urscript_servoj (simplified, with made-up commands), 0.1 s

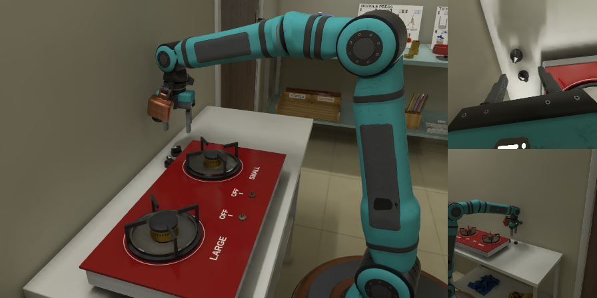R joints 24 10 96 3 75 -112, 691 -275 107, 0 5 -100, -100 5 0, 64. Camera 381 733 593, 14 -87 -47, -99 -16 0
servoj([0.4254, 0.1748, 1.6674, 0.0441, 1.3124, -1.9611])
rq_move(107)

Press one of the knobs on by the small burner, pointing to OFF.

servoj([0.4299, 0.1975, 1.6994, 0.0106, 1.2450, -2.0045])
